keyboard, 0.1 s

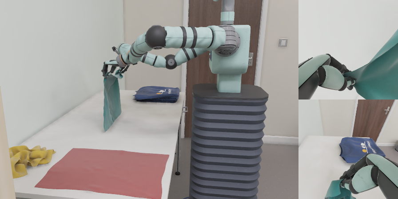R -188 282 1812, -52 82 24, 61 16 78, 0, tips 12 32 104, 18 40 105, 3 38 105. L -228 249 1428, -41 91 7, 86 41 -31, 0, tips 14 -38 104, 19 -43 106, 4 -32 102. Base. Camera 1359, 0 25 97, 100 0 0

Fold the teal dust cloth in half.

R> w1 L> w1
